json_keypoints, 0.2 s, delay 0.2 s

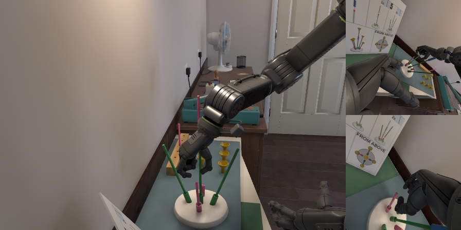R 549 -148 132, -8 2 -100, 99 9 -8, 13, tips 14 22 91, 14 57 92, 5 37 62, -8 34 54, -18 33 49. L 397 50 191, -22 -96 -15, -88 13 45, 81, tips 13 10 103, 18 -89 104, 3 -90 105, -11 -90 102, -24 -88 86. Base. Camera 678 455 533, -12 -93 -36, -99 15 -5
{"right": {"points": [558.8, -150.3, 251.5, 532.6, -149.1, 133.2, 565.0, -146.2, 130.6], "thumb": [13.8, 21.5, 90.7], "index": [14.5, 56.6, 91.8], "middle": [5.3, 36.9, 61.8], "ring": [-8.1, 34.3, 53.5], "little": [-18.4, 33.2, 48.6]}, "left": {"points": [423.7, 166.0, 208.9, 352.8, 56.9, 213.6, 441.6, 43.6, 168.3], "thumb": [12.7, 10.3, 103.3], "index": [17.7, -89.0, 104.3], "middle": [3.3, -89.5, 105.3], "ring": [-10.5, -90.1, 102.1], "little": [-23.6, -87.9, 85.7]}, "base": [0.0, 0.0, 0.000]}

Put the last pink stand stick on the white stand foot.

{"right": {"points": [499.9, -163.5, 333.7, 482.6, -152.1, 214.3, 515.1, -145.4, 214.9], "thumb": [13.8, 21.5, 90.6], "index": [13.7, 56.5, 91.9], "middle": [5.3, 37.0, 61.9], "ring": [-8.1, 33.4, 55.2], "little": [-17.4, 33.2, 49.6]}, "left": {"points": [423.6, 165.8, 209.0, 352.7, 56.7, 213.6, 441.5, 43.5, 168.3]}}
